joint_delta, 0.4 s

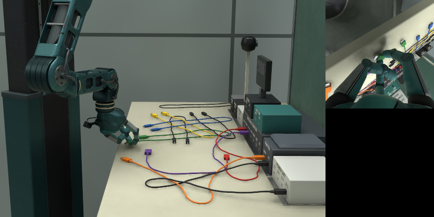R joints -95 -39 126 0 -87 22, 103 159 18, 19 61 -77, 22 73 64, 24, tips 0 29 106, 14 8 150, -13 8 150. Torso joints 791. Base. Camera 953 -1044 480, -50 83 -23, 86 52 1

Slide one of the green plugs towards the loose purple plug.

R476454490500556469485t500500500i486491492m514491492 B500500500
